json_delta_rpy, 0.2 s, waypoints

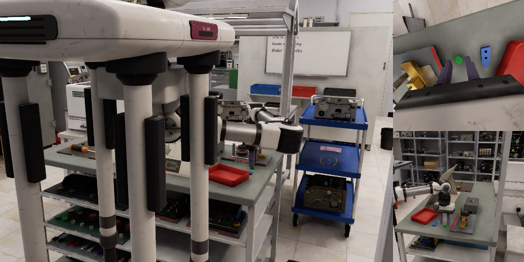R 699 -152 28, 0 -1 -100, -100 2 0, 31. Base. Camera -631 -473 514, 89 39 -25, 41 -91 1

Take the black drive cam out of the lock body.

{"arm": {"position": {"x": 2.7, "y": 2.4, "z": 33.8}, "rotation": {"roll": 0.0, "pitch": 0.1, "yaw": 0.0}, "grip": 0.46}}
